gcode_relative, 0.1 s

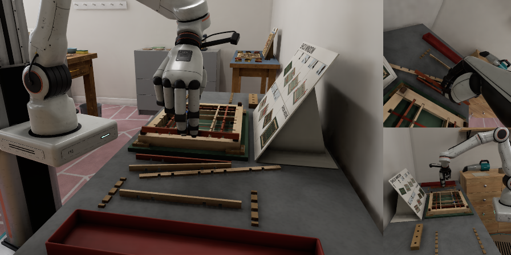R 625 -61 77, 0 -3 -100, 29 -96 3, 1, tips 21 55 176, 33 78 178, 9 78 178, -14 60 80, -31 60 72. Camera 929 -645 314, -43 84 -34, 89 46 0

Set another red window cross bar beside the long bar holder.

G91 G1 X8.2 Y-22.1 Z0.0 A0.0 B0.0 C0.0 S0.0
